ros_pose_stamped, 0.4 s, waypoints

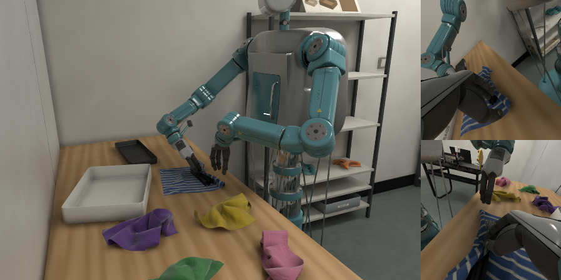R 384 -75 44, -49 0 -87, 15 99 -8, 0, tips 16 43 122, 22 55 125, 5 52 123. L 341 62 82, 0 0 -100, -4 100 0, 35, tips 15 -22 124, 21 -72 125, 4 -72 125. Base. Camera 800 1097 532, -36 -89 -29, -92 38 -2
right_pose: {position: {x: 0.3841, y: -0.0749, z: 0.0440}, orientation: {x: -0.081, y: -0.964, z: 0.020, w: 0.252}}
right_gripper: {position: 0.0000}
right_thumb: {thumb_x: 0.0161, thumb_y: 0.0434, thumb_z: 0.1222}
right_index: {index_x: 0.0218, index_y: 0.0549, index_z: 0.1247}
right_middle: {middle_x: 0.0047, middle_y: 0.0523, middle_z: 0.1231}
left_pose: {position: {x: 0.3413, y: 0.0617, z: 0.0821}, orientation: {x: 0.018, y: -1.000, z: -0.002, w: 0.001}}
left_gripper: {position: 0.0352}
left_thumb: {thumb_x: 0.0153, thumb_y: -0.0218, thumb_z: 0.1244}
left_index: {index_x: 0.0208, index_y: -0.0719, index_z: 0.1251}
left_middle: {middle_x: 0.0040, middle_y: -0.0722, middle_z: 0.1250}
base: {forward: 0.0000, left: 0.0000, turn_left: 0.000}

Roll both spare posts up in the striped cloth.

right_pose: {position: {x: 0.3858, y: -0.0749, z: 0.0409}, orientation: {x: -0.081, y: -0.964, z: 0.021, w: 0.252}}
right_thumb: {thumb_x: 0.0184, thumb_y: 0.0615, thumb_z: 0.1139}
right_index: {index_x: 0.0201, index_y: 0.0402, index_z: 0.1184}
right_middle: {middle_x: 0.0048, middle_y: 0.0482, middle_z: 0.1210}
left_pose: {position: {x: 0.3412, y: 0.0617, z: 0.0821}, orientation: {x: 0.023, y: -1.000, z: 0.000, w: -0.002}}
left_gripper: {position: 0.0350}
left_thumb: {thumb_x: 0.0155, thumb_y: -0.0218, thumb_z: 0.1243}
left_index: {index_x: 0.0208, index_y: -0.0718, index_z: 0.1250}
left_middle: {middle_x: 0.0041, middle_y: -0.0717, middle_z: 0.1248}
base: {forward: -0.0004, left: 0.0003, turn_left: 0.000}
